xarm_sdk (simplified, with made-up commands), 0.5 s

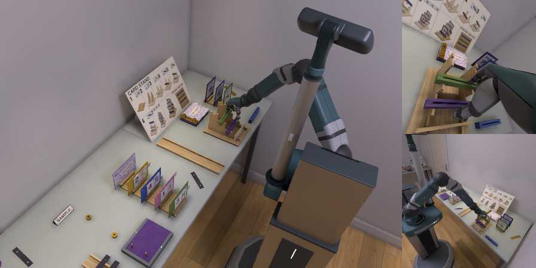R 364 520 121, 0 1 -100, 53 85 1, 48, tips 15 3 125, 15 89 125, 7 44 75. Base. Camera -969 124 1279, 66 28 -69, 45 -89 7
arm.set_servo_cartesian([363.9, 519.7, 121.1, 179.6, -0.1, 148.1])
arm.set_gripper_position(428)
arm.move_thumb(15.4, 3.0, 124.7)
arm.move_index(15.1, 89.3, 125.5)
arm.move_middle(6.5, 43.6, 74.7)
base.move(0.0, 0.0, 0.0)

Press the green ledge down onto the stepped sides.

arm.set_servo_cartesian([363.4, 519.0, 109.3, 180.2, -0.1, 148.1])
arm.set_gripper_position(436)
arm.move_thumb(15.0, 3.1, 124.7)
arm.move_index(15.3, 90.7, 125.3)
arm.move_middle(6.5, 43.6, 74.5)
base.move(-0.1, 0.0, 0.0)
